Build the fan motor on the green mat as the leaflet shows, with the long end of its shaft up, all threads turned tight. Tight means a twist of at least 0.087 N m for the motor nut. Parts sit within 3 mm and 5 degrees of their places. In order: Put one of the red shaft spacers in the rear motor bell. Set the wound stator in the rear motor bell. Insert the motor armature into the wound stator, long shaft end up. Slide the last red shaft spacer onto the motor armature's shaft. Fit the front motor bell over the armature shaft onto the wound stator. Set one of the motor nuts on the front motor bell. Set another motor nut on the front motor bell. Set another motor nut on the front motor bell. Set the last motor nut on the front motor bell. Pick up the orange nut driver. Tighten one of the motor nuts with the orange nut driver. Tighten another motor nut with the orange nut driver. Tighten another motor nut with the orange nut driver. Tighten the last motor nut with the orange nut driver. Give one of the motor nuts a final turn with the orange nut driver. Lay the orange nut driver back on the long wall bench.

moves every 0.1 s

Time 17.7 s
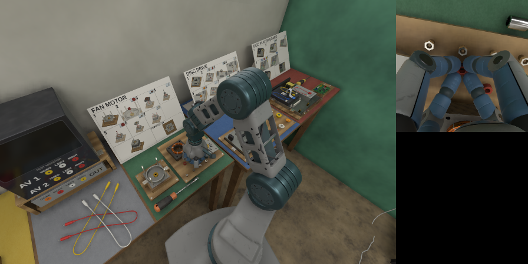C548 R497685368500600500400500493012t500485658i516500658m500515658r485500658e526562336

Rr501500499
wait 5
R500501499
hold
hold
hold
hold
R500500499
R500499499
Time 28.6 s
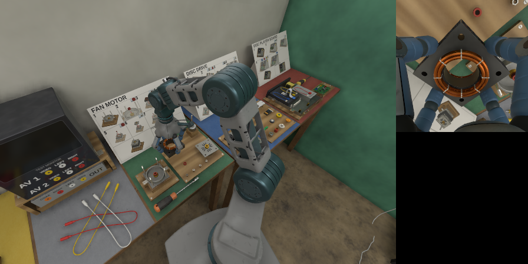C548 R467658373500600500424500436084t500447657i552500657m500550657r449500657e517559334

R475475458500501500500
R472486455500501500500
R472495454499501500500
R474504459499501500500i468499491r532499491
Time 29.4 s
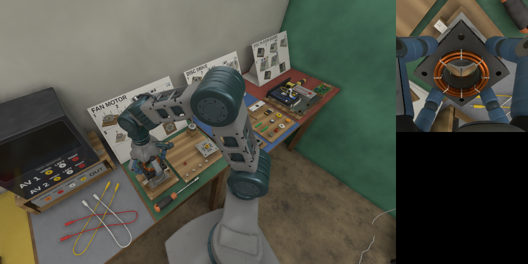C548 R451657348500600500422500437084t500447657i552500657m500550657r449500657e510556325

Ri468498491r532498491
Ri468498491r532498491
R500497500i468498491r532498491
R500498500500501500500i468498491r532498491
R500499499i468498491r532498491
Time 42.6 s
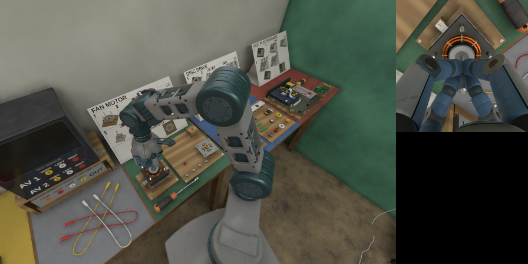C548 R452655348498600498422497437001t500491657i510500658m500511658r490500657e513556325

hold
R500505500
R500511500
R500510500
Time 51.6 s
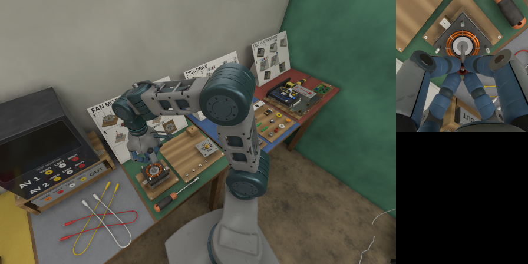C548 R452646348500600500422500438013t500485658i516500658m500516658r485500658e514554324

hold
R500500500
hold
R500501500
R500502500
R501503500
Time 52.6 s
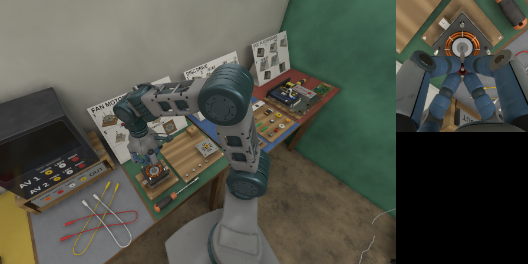C548 R452648348500600500422500438013t500485658i516500658m500516658r485500658e513554324

hold
R500500500
hold
R500502500
R500511500
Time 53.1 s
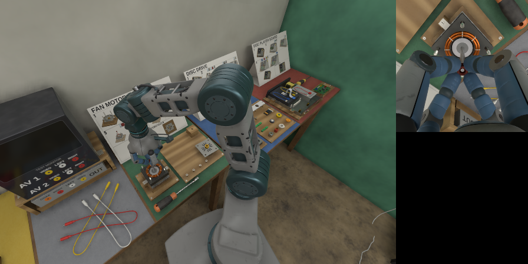C548 R452649348500600500422500438013t500485658i516500658m500516658r485500658e513554324

R500522500
R500527500
R500528500
R500526500e491509504
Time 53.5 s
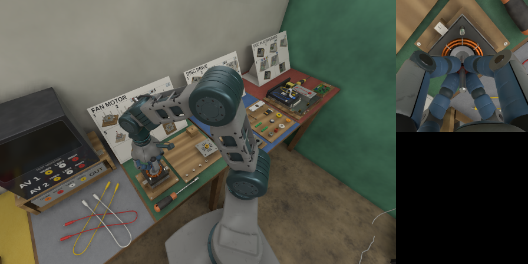C548 R452660348500600500422500438013t500485658i516500658m500516658r485500658e509557326

R500524500
R501517500
R500510500
hold
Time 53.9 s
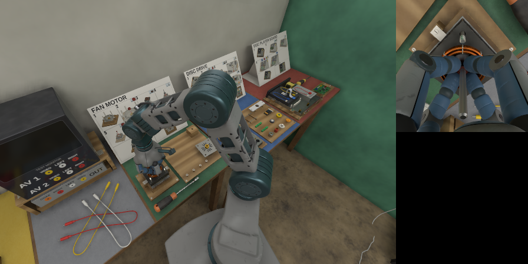C548 R452667348500600500422500438013t500485658i516500658m500516658r485500658e506559327

R500501500
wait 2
Rr501500499
Rt500501500i499500500m500499500
Rt500499500i501500500m500501500r499500500
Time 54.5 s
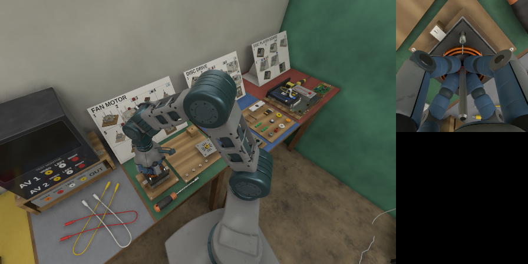C548 R452667348500600500422500438013t500485658i517500658m500517658r484500658e506559327

Rt500496500i504500500m500503500r497500500
Rm500504500r496500500
Rm500503500r497500500
Rr497500501
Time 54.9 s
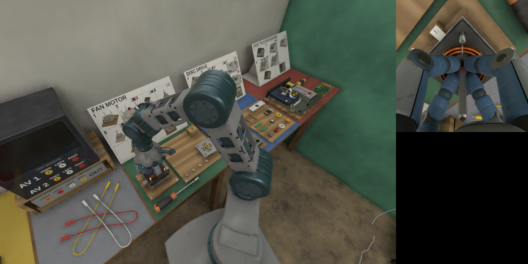C548 R452667348500600500422500438015t500483657i517500657m500517657r483500657e506559327

Rt500496501i504500501m500504501r496500501
Ri505500501m500505501
Rt500495502i506500502r495500502
Rm500506502
Rt500494502i507500502r494500502
Ri507500503m500507503r493500503
R500497500t500487502i514500502m500513502r487500502
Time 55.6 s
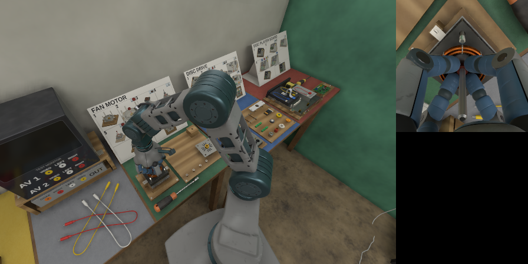C548 R452667348500600500422500438015t500483656i517500656m500517657r483500657e506559327

R500488500t500486502i516500503m500514502r485500502
R500477500t500485502i517500503m500516502r484500502
R500474500t500493501i507500501m500506501r494500501
R500473500t500503499i496500499m500497499r503500499
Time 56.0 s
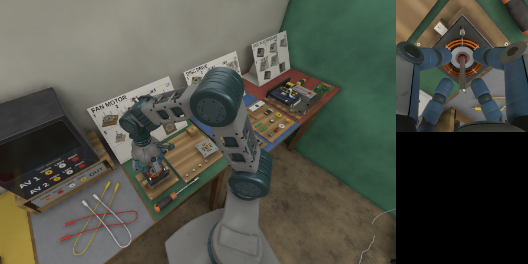C548 R452658348500600500422500438043t500469658i533500659m500531658r469500659e509557326

R500473500t500506499i492500499m500494499r506500499
R502473502t500506499
R511475510m500497500
R522479519500501500500m500498500
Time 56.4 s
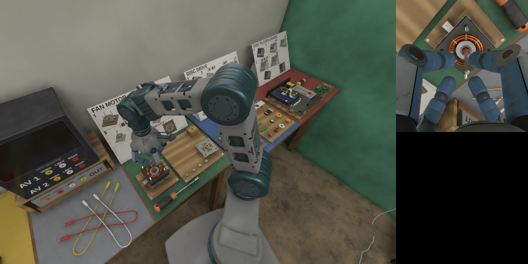C548 R455647351500600500422500438031t500475657i525500658m500525658r475500658e515554324

R533491527r501500500
R539505531500502499500
R540515533500502499500
R540518533500502500500
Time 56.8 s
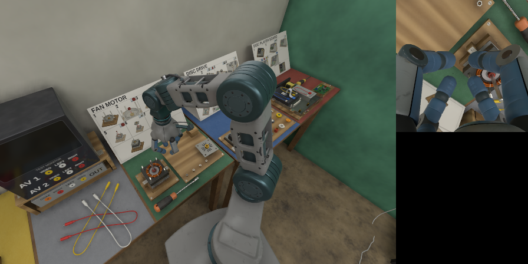C548 R471649364500600500420500440030t500475657i525500658m500525657r475500658e524554325

R540519533500502500500
R540519532
R539519532500502500500
R539518533
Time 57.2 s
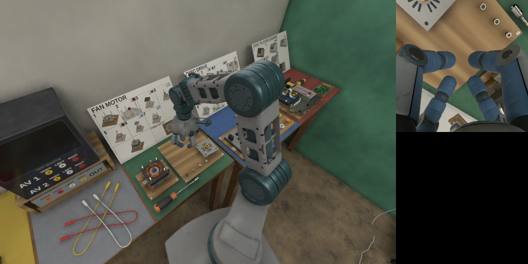C548 R488658377500600499419499442030t500475657i525500658m500524657r475500658e529555330

R539518533501502500500e512510515
R538519531
R531520524501501500500
R520519517
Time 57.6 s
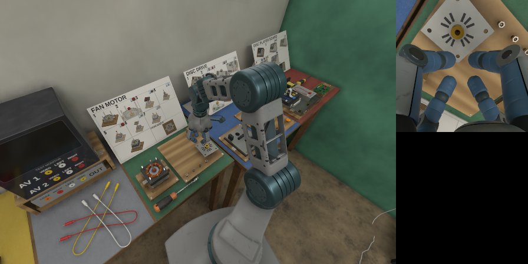C548 R503666389500600500418499443030t500475657i525500658m500524657r475500658e533559337

R509512508
R503504502
hold
R500500500
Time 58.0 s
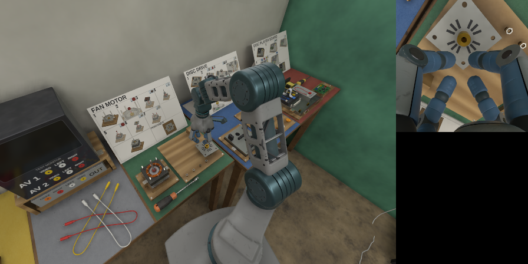C548 R504668390500600500418500443030t500475657i525500658m500524657r475500658e533561339

R502500500500501500500
R514500496
R524499493
R519499494
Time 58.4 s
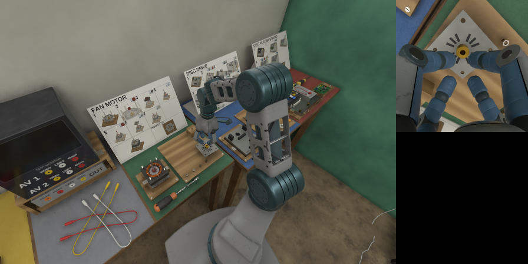C548 R511668389500600500417500444030t500475657i525500658m500524657r475500658e536560337

R507500497
hold
hold
R500517500
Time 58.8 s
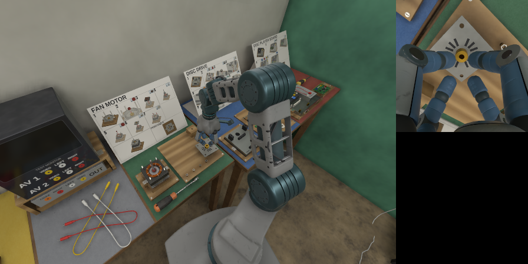C548 R511668388499600500417500444030t500475657i525500658m500524657r475500658e537559337

R500532501
R500531501
R500519500
R500509499
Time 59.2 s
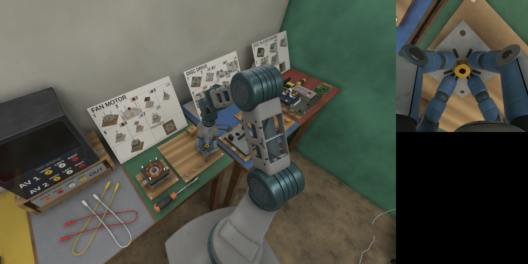C548 R511680388500600500417500444030t500475657i525500658m500524657r475500658e534563343

hold
hold
Rt500505500i495500500m500495500r505500500
hold
Rt500505500i495500500m500495500r505500500
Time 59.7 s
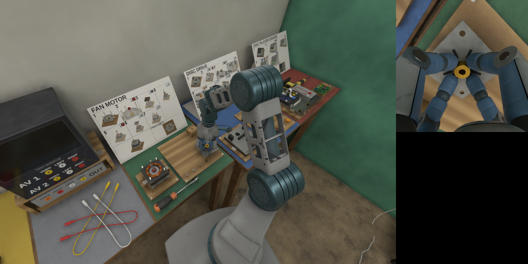C548 R511680388500600500417500444022t500479657i521500658m500521658r479500657e534564343

Rt500505500i495500500m500495500r505500500
Rt500505500i495500500m500495500r505500500
Rt500499500i499500500m500499500r503500500
Rt500503498i495500497m500495497r505500497
Rt500506497i490500495m500490495r509500495
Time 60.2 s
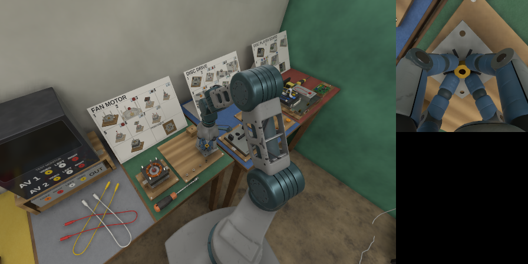C548 R511679389500600500417500444019t500481658i520500658m500519658r482500658e534563343

R500501500t500507497i490500495m500490495
R500499500
R500496500
R500491500
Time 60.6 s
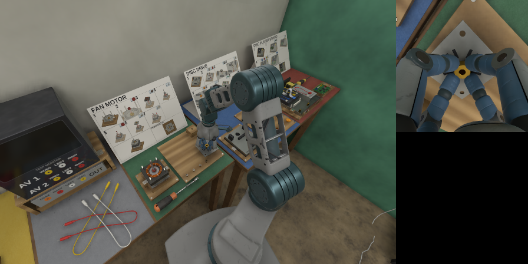C548 R511679388500600500417500444017t500482657i519500657m500518657r482500657e534563342

R500488500
R500491500
hold
R500499500
hold
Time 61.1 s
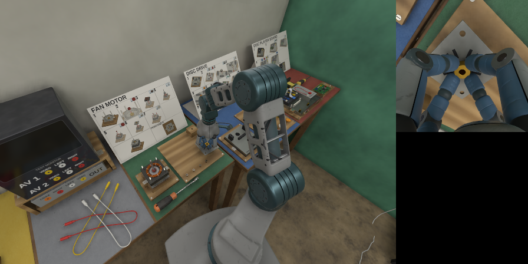C548 R511676388500600500417500444017t500482657i519500657m500518657r482500657e535562341

R499498499
R492494495
R484488489
R474480482500499499500
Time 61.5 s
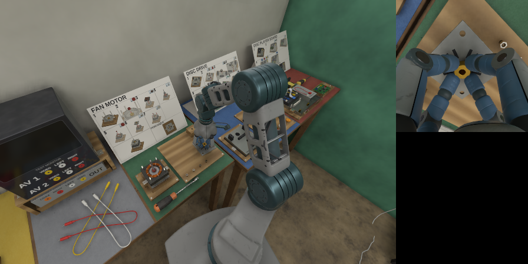C548 R507672385500600500417500444017t500482657i519500657m500518657r482500657e534560338

R467474476500498499500
R463472474500498500500
R463472474
R463473475499498500500
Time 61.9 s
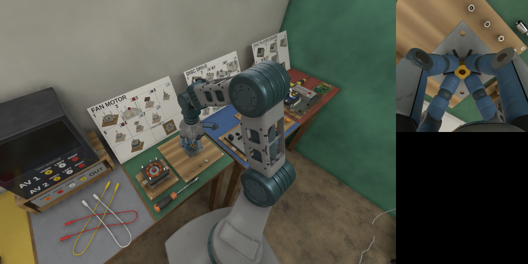C548 R491660375500600501418501442017t500482657i519500657m500518657r482500657e531555330

R463472475
R463472475499498500500
R464472474
R463473475500498500500
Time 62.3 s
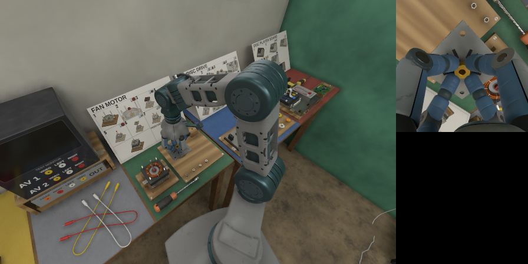C548 R475648364500600500420500440017t500482657i519500657m500518657r482500657e528553325

R462473475500498500500
R462476474
R462481473499498500500
R463492474
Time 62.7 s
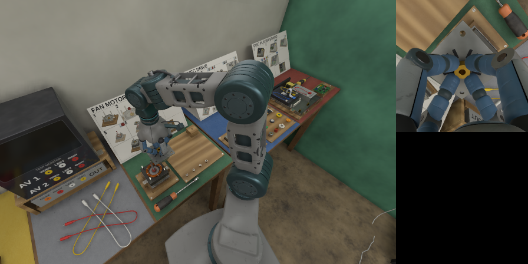C548 R459639353500600500422500438017t500482657i519500657m500518657r482500657e522552323

R466502477
R479508486500499500500e485507502
R493509495e496505501
R502506500
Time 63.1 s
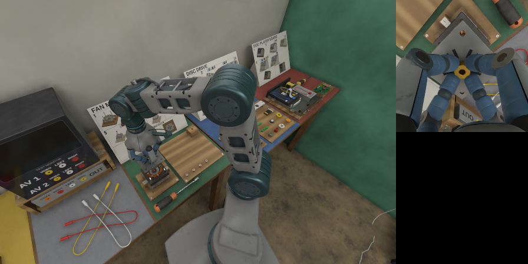C548 R451643348501600500422501437017t500482657i519500657m500518657r482500657e514554323

hold
hold
R501500500500500501500
R501500500
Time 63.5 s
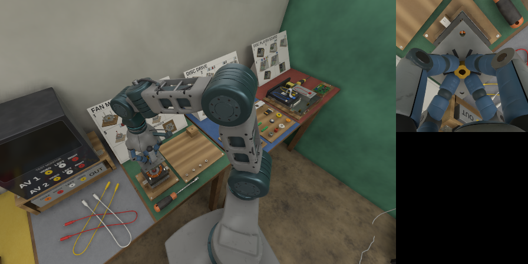C548 R452643348500600500422500437017t500482657i519500657m500518657r482500657e515554323

hold
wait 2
R500501500
R500502500
R500504500
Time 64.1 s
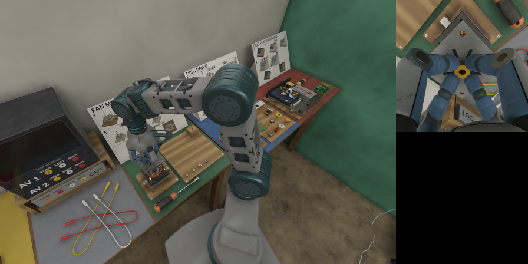C548 R452644348500600500422500437017t500482657i519500657m500518657r482500657e515554323

R500504500
R500504500
hold
hold
